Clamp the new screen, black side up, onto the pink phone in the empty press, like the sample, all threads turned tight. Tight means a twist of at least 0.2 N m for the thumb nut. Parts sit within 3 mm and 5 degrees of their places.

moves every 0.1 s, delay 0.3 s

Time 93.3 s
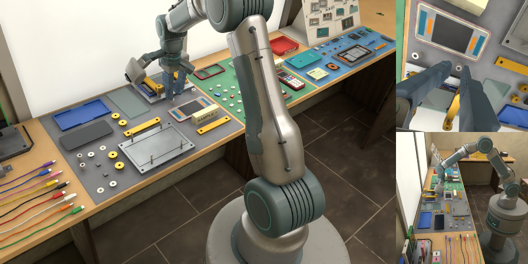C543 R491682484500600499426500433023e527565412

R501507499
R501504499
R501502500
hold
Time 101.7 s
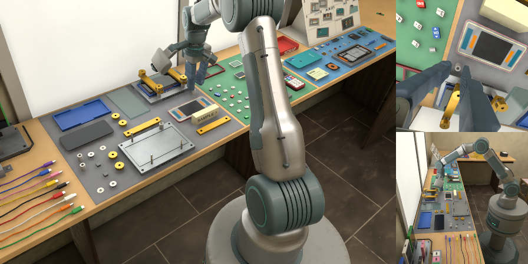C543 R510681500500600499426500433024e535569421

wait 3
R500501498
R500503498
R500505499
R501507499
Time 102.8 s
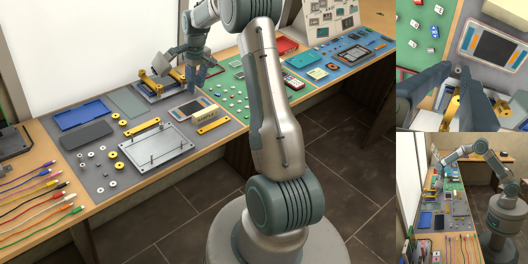C543 R510685500501600500426500433024e535570422

R501502499
R501501500
R500500499
hold
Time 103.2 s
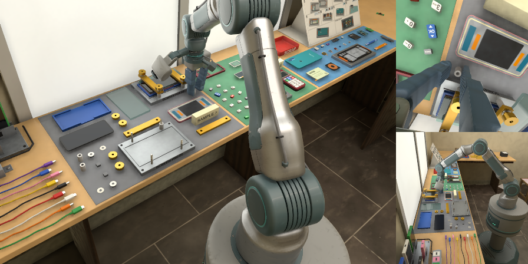C543 R510688500501600500426500433024e534572423

R500498499500500500484
hold
R501499499
hold
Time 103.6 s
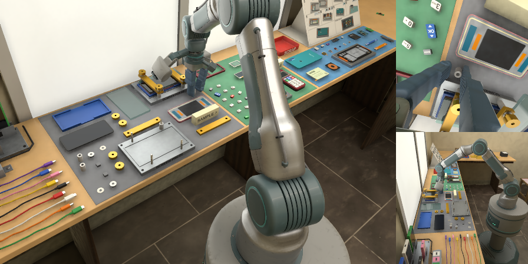C543 R510688500501600500426500433024e534572423

hold
hold
hold
hold
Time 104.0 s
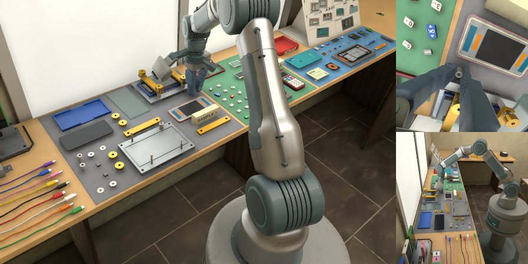C543 R510688500501600500426500433012e534572423

R500490498
R499479494
R497469481
R495465466
R494472455
R493483450
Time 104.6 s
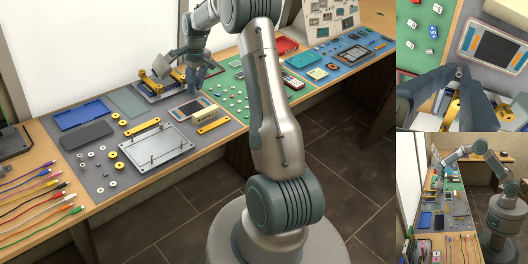C543 R510685499501600500426500433012e535570421

R492493449
R492497449
R493499449
R493499449
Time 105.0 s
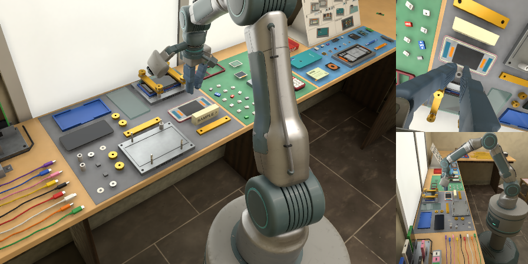C543 R508674482501600501426501433012e537558406

R492499448
R492499449
R493499449
R493499450
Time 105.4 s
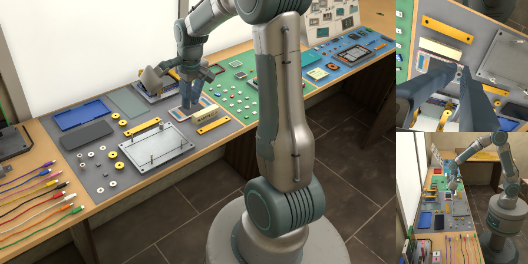C543 R506673460501600501426501433012e538550392

R493498456
R494499463
R497501476
R499502488
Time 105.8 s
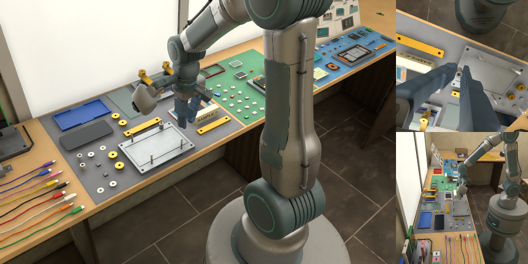C543 R503673438501600501426501433012e541545378

R500501496
R500500498
hold
hold
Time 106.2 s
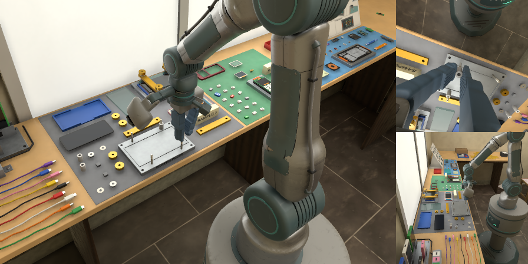C543 R502674427501600500426501433012e543544372

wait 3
R501500499
R501502499
R500503500
R500504500
R500507499
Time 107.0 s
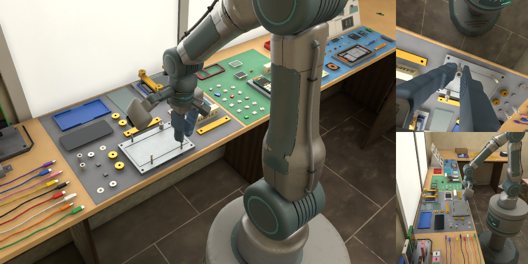C543 R502674427501600500426500432012e543544372

R501510499
R500513499
R500514499
R500512499
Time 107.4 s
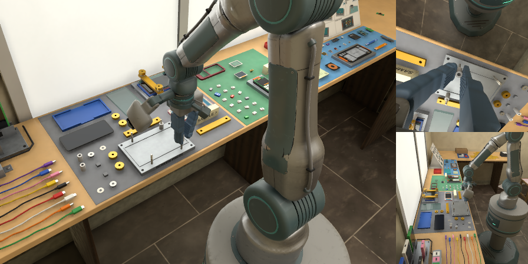C543 R502676427501600500426500433012e542544374

R501507499
R501504499
R501502499
hold
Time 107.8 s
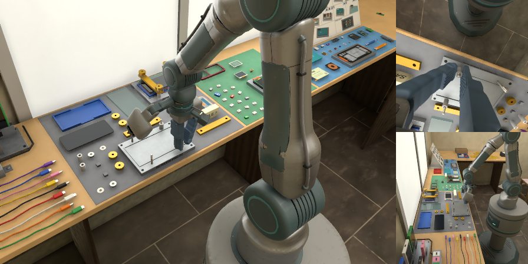C543 R502682427501600500426500432012e539546378

R500500499
hold
hold
hold
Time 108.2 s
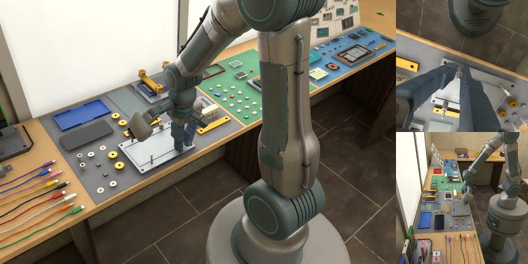C543 R502684427501600500426500432012e538546379

R501499499500500500510
R501499499500500500506
hold
hold
hold
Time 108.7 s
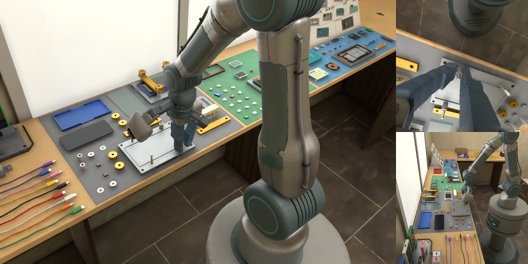C543 R502685427501600500426500432013e538546379

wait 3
R500498499
R499496499
R499488499
R500480498500500500505
R498478498
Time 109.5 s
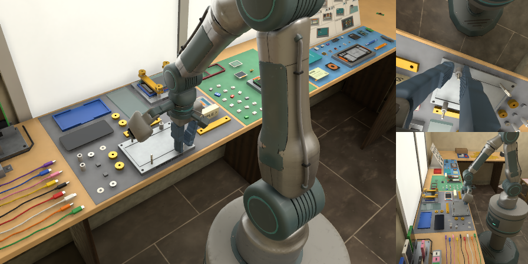C543 R502684427501600500426500432018e538546379

R491481497500501500500
R475489493500502500500
R459495488500503500500
R449499486500504500500
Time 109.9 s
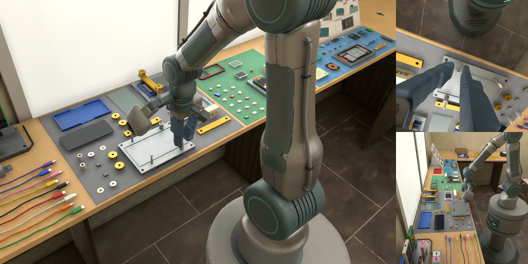C543 R501678427501600500426500432019e541544374

R447499485500504500500
R447499484500503501500
R447499484500503501500
R447499485500504501500
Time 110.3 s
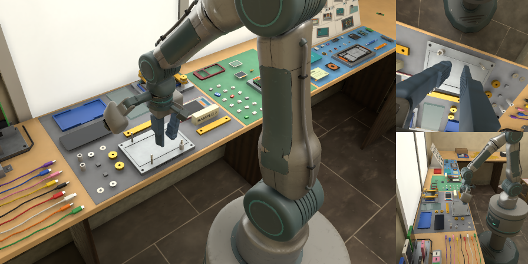C543 R486675422501600500423501436023e536545374

R447499486499504501500
R447500485499504501500
R448502486500504502500
R452509487500503502500
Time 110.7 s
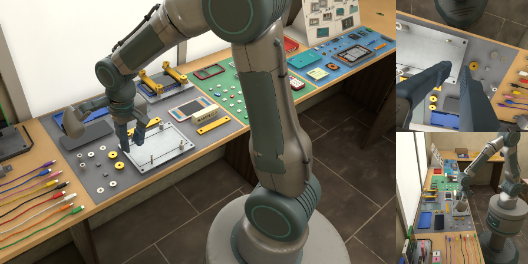C543 R463675415502600501420502440023e524549375

R459516489500503501500
R473514492
R487508496500501501500
R496501499
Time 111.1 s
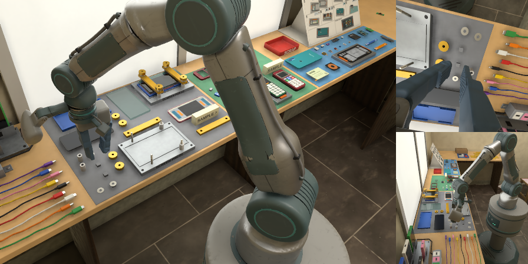C543 R441677408501600500417501445023e510555375

hold
hold
R501500500
hold
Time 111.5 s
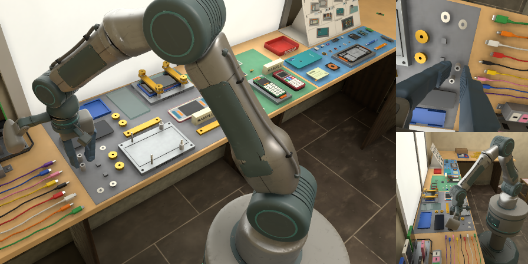C543 R433681405501600500416501447023e503559376

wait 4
R501499501
hold
hold
hold
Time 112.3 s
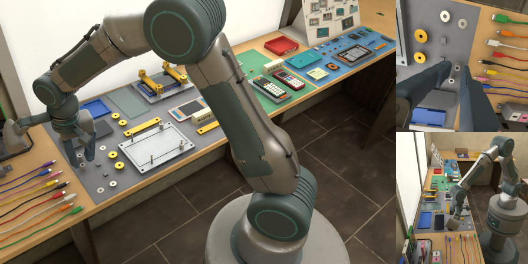C543 R433681405501600500416501446023e503559376

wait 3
R503500500
R504502500
R503505500
R501508499
R501509499
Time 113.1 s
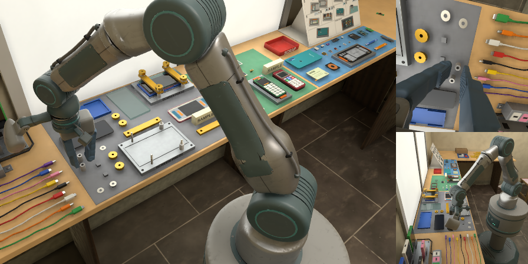C543 R433682406501600500416501446023e503559376

R501509500
R501507500
R501504500
R501502500
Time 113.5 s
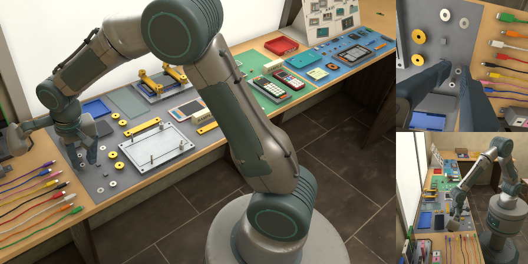C543 R434685406501600500416501446023e502560377

R502501500
hold
R501499500
R500499500500500500484
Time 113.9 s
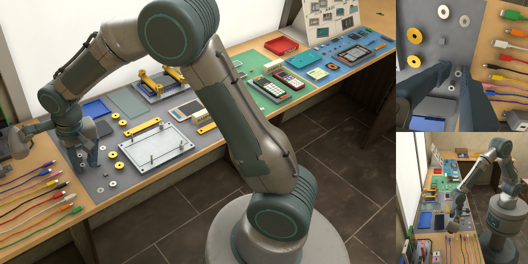C543 R434688406501600500416501446023e501561377

hold
hold
hold
hold
